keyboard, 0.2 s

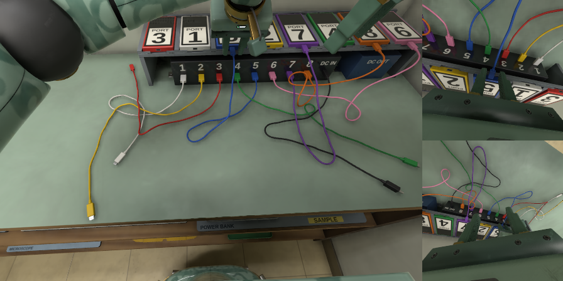R 194 151 275, -16 96 21, -80 0 -60, 55. L 53 278 440, -2 91 42, -100 0 -5, 26. Base. Head -3 57. Camera 1223, 0 84 54, 100 0 0

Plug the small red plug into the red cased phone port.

L> a13 r16 s3
